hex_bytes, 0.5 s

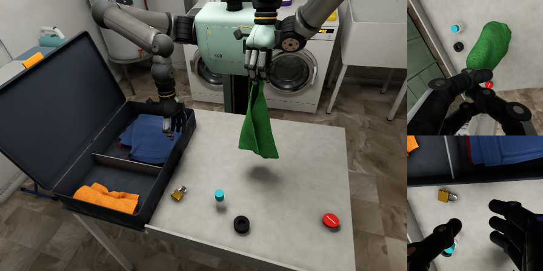R -177 646 684, 0 98 -19, 34 18 92, 34, tips 0 -26 145, 23 26 147, 0 25 147, -23 26 147. L 121 419 646, -10 94 -32, 69 29 67, 0, tips 0 -1 141, 23 11 140, 0 -16 149, -23 10 141. Base. Camera 853, -7 70 71, 99 10 0

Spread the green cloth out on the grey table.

75983C7DC7DE765808D058008377F78007C58008007C58008007C58007D78128107E17E7C6EFFF800800800800800800800800800800800800800800800
